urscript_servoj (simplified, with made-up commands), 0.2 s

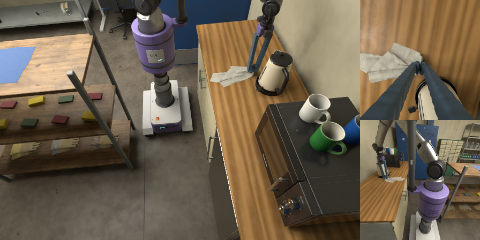R joints -61 42 97 0 41 -120, 388 634 943, 0 0 -100, -1 100 0, 2. Torso joints 241. Camera 1406 129 1933, -56 0 -83, 8 100 -5
servoj([-1.0580, 0.7347, 1.6972, -0.0020, 0.7137, -2.0892])
rq_move(253)
set_torso([0.241])

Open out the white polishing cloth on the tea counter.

servoj([-1.0566, 0.7380, 1.7049, -0.0020, 0.7029, -2.0909])
rq_move(255)
